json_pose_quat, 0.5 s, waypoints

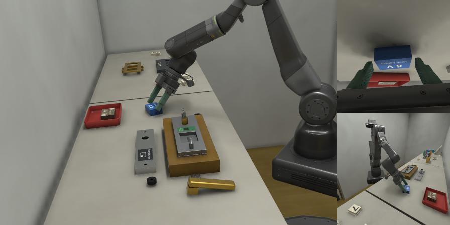R 621 201 883, 31 56 -77, -87 50 1, 80. Base. Camera -263 1185 1394, 59 -71 -39, -79 -61 -9
{"arm": {"position": [0.621, 0.201, 0.883], "rotation": [0.294, -0.471, 0.813, 0.174], "gripper": 0.080}, "base": [0.000, 0.000, 0.000]}

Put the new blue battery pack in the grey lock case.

{"arm": {"position": [0.621, 0.202, 0.880], "rotation": [0.295, -0.470, 0.814, 0.174], "gripper": 0.040}}
